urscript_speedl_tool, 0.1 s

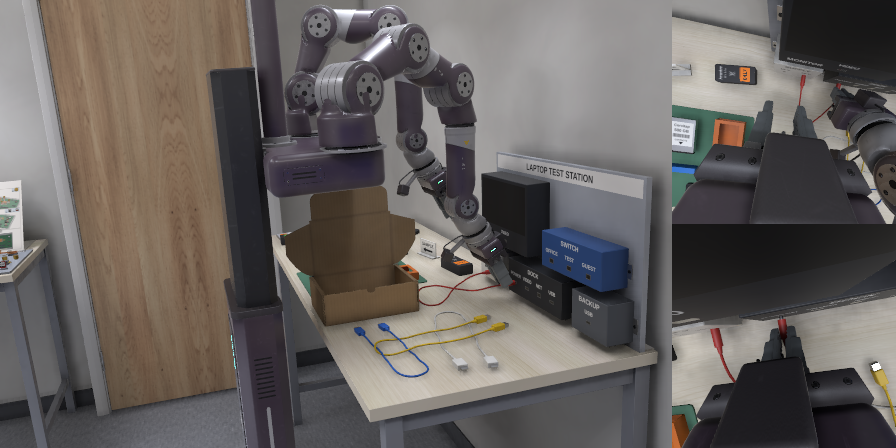R 370 484 1374, 45 89 11, 23 0 -97, 10. L 274 340 1505, 44 89 11, 24 0 -97, 32. Base. Camera 540, -2 22 97, 100 7 0

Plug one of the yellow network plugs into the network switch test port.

speedl(in_tool([0.023, -0.001, 0.012, 0.00, 0.00, 0.00]), a=5) # right
rq_move(255) # right
speedl(in_tool([0.000, 0.000, 0.000, 0.00, 0.00, 0.00]), a=5) # left
rq_move(169) # left
set_base([0.000, 0.000, 0.00])
